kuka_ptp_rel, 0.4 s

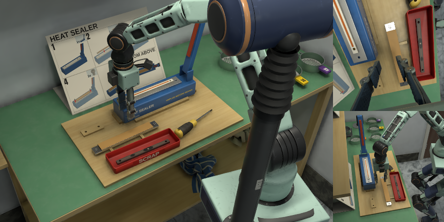R joints -7 38 36 93 -26 58 126, 479 279 872, 0 -1 -100, -96 -27 0, 44. Torso joints 273. Camera -561 508 1806, 70 -25 -66, -32 -95 2

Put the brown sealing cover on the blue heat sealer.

PTP_REL {A1 -5.73, A2 0.25, A3 -0.89, A4 2.55, A5 -0.48, A6 -2.83, A7 6.25}
